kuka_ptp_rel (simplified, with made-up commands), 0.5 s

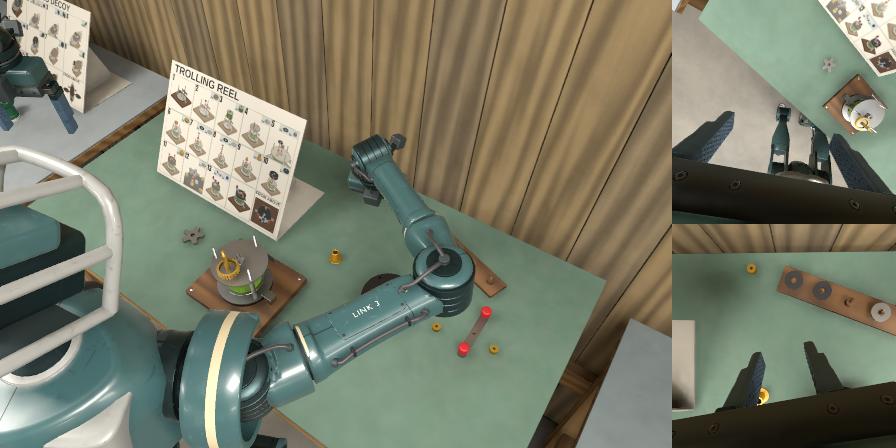R joints 98 61 -101 89 -100 73 46, 559 -390 134, 32 -10 -94, -27 -96 1, 46. L joints 147 33 -122 81 -46 102 -140, 438 208 415, 0 0 -100, 0 -100 0, 110. Torso joints 373. Base. Camera -223 -403 990, 64 9 -77, 11 -99 -3

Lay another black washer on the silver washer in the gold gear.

R: PTP_REL {A1 -6.76, A2 -7.89, A3 -1.81, A4 -30.21, A5 9.75, A6 -10.34, A7 -23.77}
L: PTP_REL {A1 0.13, A2 -0.23, A3 0.10, A4 -0.49, A5 0.14, A6 0.39, A7 -0.12}
SET_torso({t1 -2.8})
